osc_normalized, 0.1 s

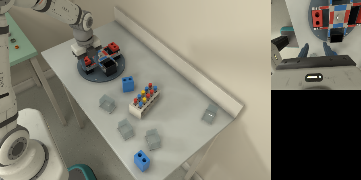R 433 255 125, 0 1 -100, 99 11 1, 51. Base. Camera 230 -432 818, 33 52 -79, 85 -53 1

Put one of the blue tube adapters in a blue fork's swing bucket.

[-0.008, -0.179, 0.000, 0.000, 0.000, 0.000, 0.07, 0.000, 0.000, 0.000]
